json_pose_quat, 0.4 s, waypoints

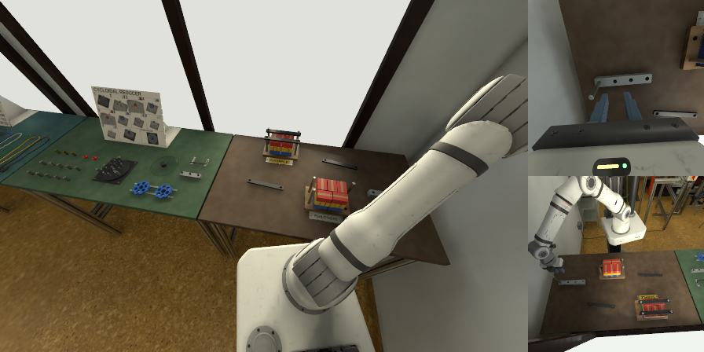R 358 -517 183, 0 0 -100, 27 96 0, 28. Base. Camera -2 143 741, 61 -5 -79, -9 -100 0
{"arm": {"position": [0.358, -0.517, 0.183], "rotation": [0.001, -0.134, -0.991, -0.002], "gripper": 0.028}, "base": [0.000, 0.000, 0.000]}

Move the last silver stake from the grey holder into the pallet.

{"arm": {"position": [0.356, -0.578, 0.156], "rotation": [0.000, -0.134, -0.991, 0.001]}}
